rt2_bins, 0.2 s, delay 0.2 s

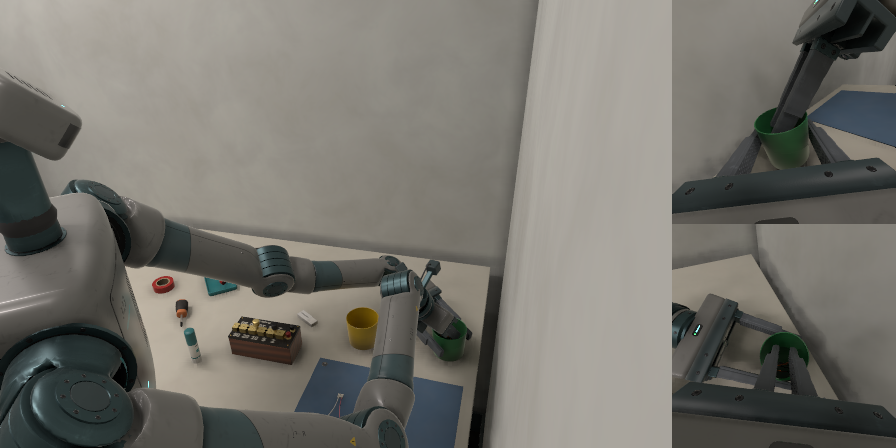R 755 135 840, 58 17 -80, 29 -96 1, 19. L 756 122 820, 19 -95 -23, -98 -18 -8, 76. Base. Camera 232 -633 1679, 28 82 -50, 93 -35 -6

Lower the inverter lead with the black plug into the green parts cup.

0 115 124 145 129 130 128 217 128 128 128 128 128 128 121 128 128 128
